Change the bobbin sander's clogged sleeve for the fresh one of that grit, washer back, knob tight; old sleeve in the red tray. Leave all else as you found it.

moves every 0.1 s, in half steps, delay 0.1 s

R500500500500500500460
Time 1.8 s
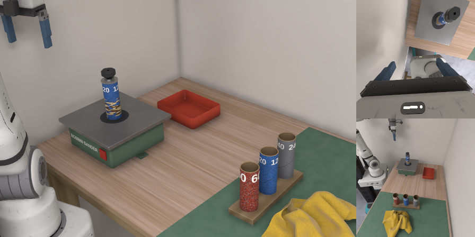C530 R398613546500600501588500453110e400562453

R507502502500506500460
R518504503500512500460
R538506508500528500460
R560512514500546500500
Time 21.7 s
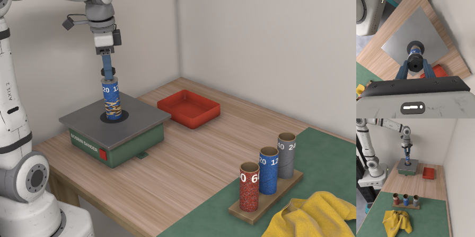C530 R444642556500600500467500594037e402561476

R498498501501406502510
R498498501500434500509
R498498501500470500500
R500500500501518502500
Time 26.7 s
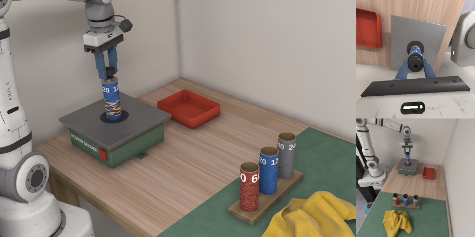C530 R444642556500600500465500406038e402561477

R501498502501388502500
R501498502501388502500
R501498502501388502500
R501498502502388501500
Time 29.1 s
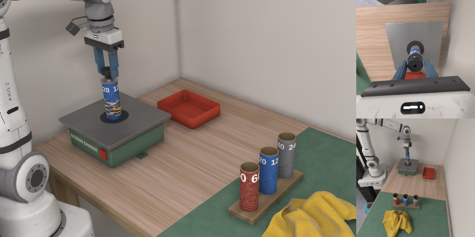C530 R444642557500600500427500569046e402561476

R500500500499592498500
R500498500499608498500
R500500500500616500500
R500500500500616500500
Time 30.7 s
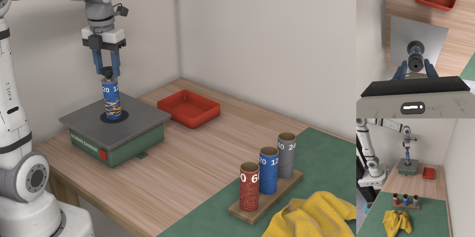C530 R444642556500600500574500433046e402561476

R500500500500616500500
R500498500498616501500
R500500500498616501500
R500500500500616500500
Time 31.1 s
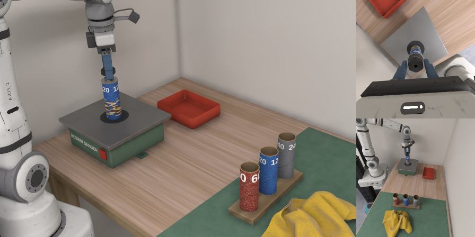C530 R444642556500600500512500401046e402561477

R500500500499616498500
R500498500499616498500
R500500500500616500500
R500500500500614500500
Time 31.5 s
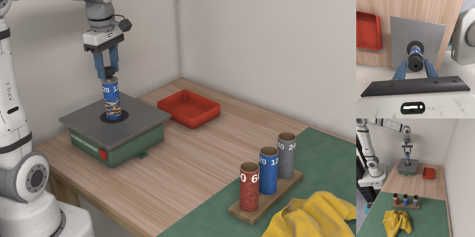C530 R444642557500600500436500423046e402561477

R500500500500610500500
R500500500499598498481
R500500500500568500500
R500498500500536500500
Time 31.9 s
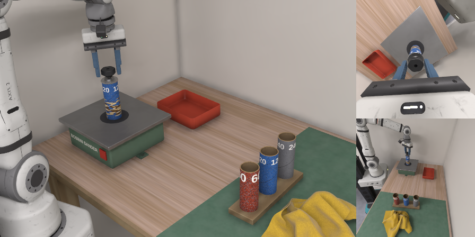C530 R444642556500600500400500495045e402561477

R500500500500514500500
hold
hold
hold
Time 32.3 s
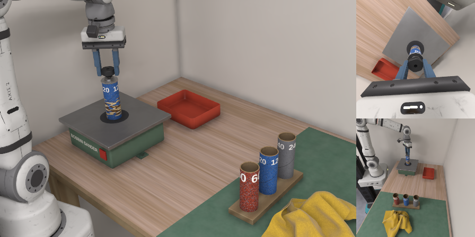C530 R444642556500600500400500505037e402561477

hold
R500500500500468500500
R500500500500436500500
R500500500500410500500
R500500500500398500500
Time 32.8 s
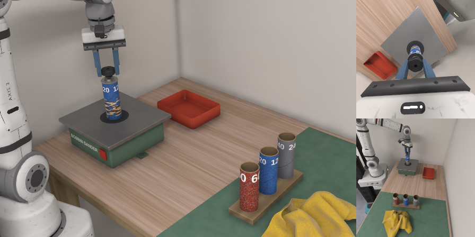C530 R444642556500600500403500477037e402561477

R500500500500392500500
R500500500500390500500
R500500500501390502500
R500500500501388502500
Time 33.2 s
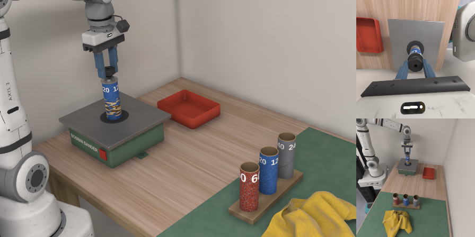C530 R444642556500600500454500411037e402561477

R500500500502388501500
R501500502501390502500
R501500502501390502500
R501500502501390502500
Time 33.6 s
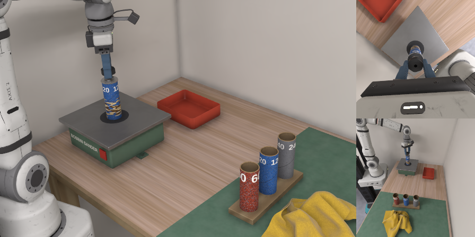C530 R444642556500600500520500402037e402561477

R501500502501390502500
R501500502501390502500
R501500502501390502500
R501500502501390502500
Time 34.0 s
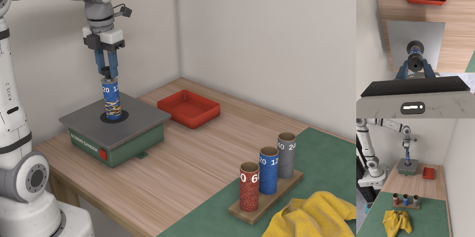C530 R444642556501600500583499444037e402561476

R501500502501390502500
R501500502501390502500
R501500502501388502500
R499498502499388502500
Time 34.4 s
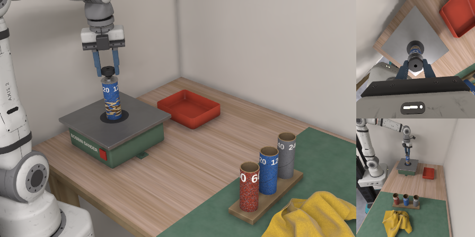C530 R444642556501600500598499518037e402561476

R499498502499390502500
R499498502499390502500
R499498502499390502500
R499498502499390502500
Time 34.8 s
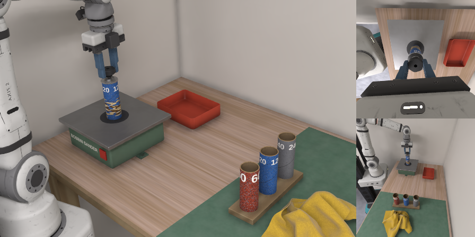C530 R444642556501600501557499582037e402561476

R498500501499390502500
R498500501501390502500
R500500500502390501500
R500500500501392502500
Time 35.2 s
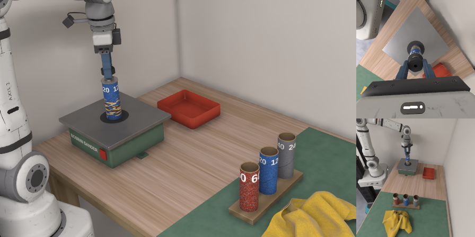C530 R444642556500600500474500597037e402561477

R500498500500402500500
R500498500500418500500
R498496501502450499500
R500494500
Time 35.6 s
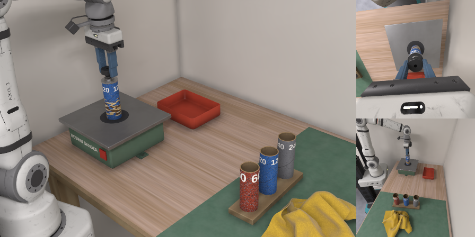C530 R444641556500600500428500569037e402561477

R500496500500496500500
R500498500
hold
hold
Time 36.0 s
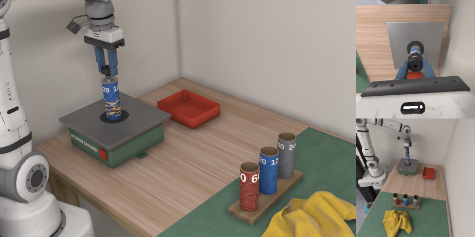C530 R444641556500600500425500566037e402561476

R500490500
R502484499500502500500
R512484499500508500500
R527492499500516500500
R552496502500532500500
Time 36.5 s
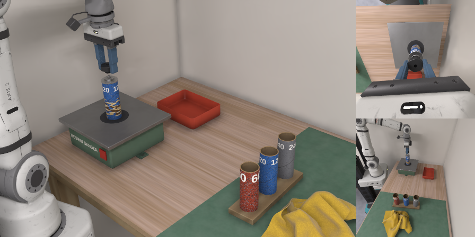C530 R445638556500600500427500568037e402561476

R573496502500548500500
R592498501500560500500
R598506499500564500500
R585530499499562498500
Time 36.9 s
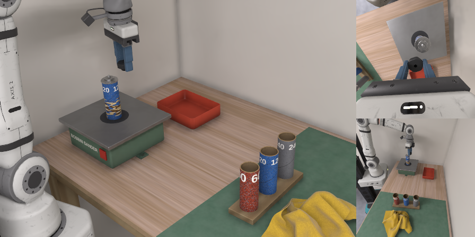C530 R459638557500600500450499587037e406561482

R565558500498558499500
R535584500499548498500
R516598499499536498500
R502604499499522498500
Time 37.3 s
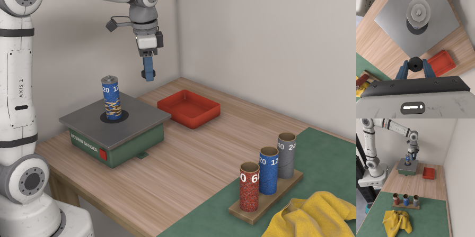C530 R473648557499600500489500599037e414563489

R500600500500512500500
R498584501
R499562498
R498540501
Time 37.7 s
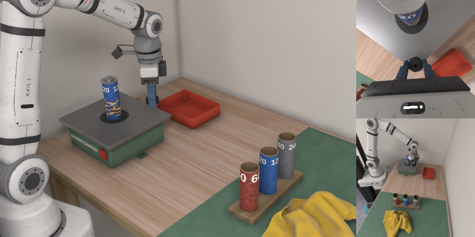C530 R473668557500600500500500600037e420565495

R500522500
R500508500
R500502500500500500513
hold
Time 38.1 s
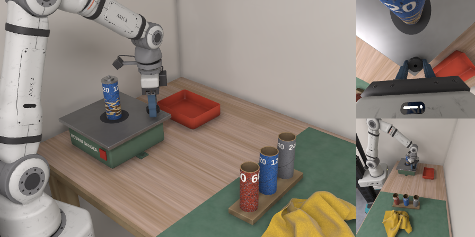C530 R473674557500600500500500600037e421566497

hold
hold
hold
hold
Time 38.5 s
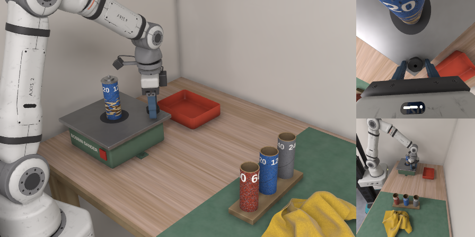C530 R473674557500600500500500600050e421566497

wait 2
R499482498500500500494
R499462498
R500430500
R501406502500504500500
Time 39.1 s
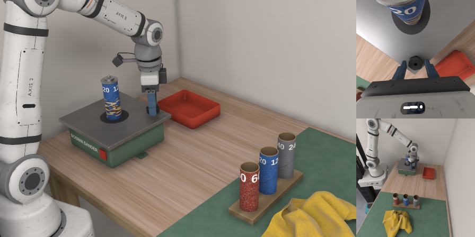C530 R473670556500600500500500600044e420566495

R500390500500516500500
R496386499500530500500
R477394500500544500500
R452410501498554501500
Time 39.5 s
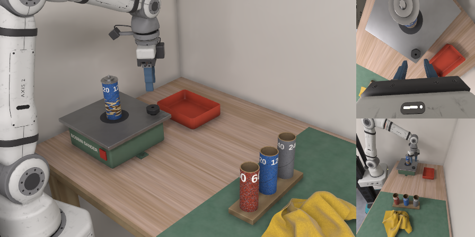C530 R473650556500600500510500599044e415563489

R421442500498562501500
R401472497498564501500
R395494497500560500500
R406506500500552500500
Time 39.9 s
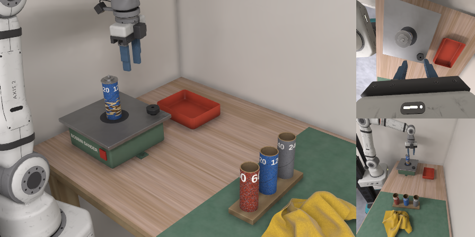C530 R456636556500600500554500584044e404561479

R437528499500536500500
R466546499499520502500
R489544499
R498530501501502502472
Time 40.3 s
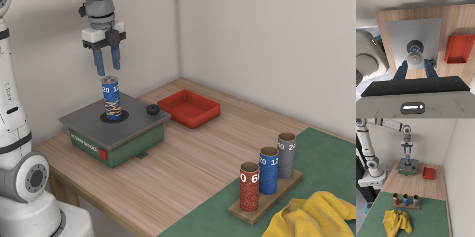C530 R445641556500600500571500570044e402561476

R500514500
hold
hold
hold
